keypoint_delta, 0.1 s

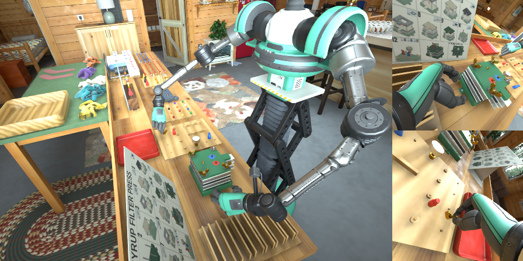R -236 684 962, -21 98 -6, 26 0 -97, 0, tips 15 41 124, 18 55 125, 7 44 65, -10 41 58, -22 41 52. L 75 632 499, -2 56 83, 97 -17 14, 45, tips 15 -17 124, 24 -77 125, 7 -77 125, -10 -40 66, -21 -40 59. Base. Camera 719, -3 58 81, 100 5 0

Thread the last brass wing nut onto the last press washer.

R509465493500501500500501500t502514494i502486494m500500498r500500499l500500499 L500500500505499501496500500t500500500m500500500r500500500l500500499 B500500500
